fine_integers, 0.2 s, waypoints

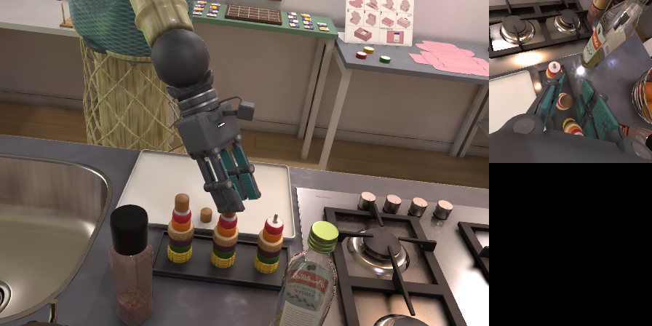R 1029 -143 170, 52 24 -82, 43 -90 0, 32. Base. Camera 1476 -419 592, -70 44 -56, 46 88 11
102943,-14306,16953,-28086,-6363,-8867,3235,0,0,0

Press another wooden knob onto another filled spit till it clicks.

103273,-14207,18234,-28176,-6381,-8768,3235,-17,1,1
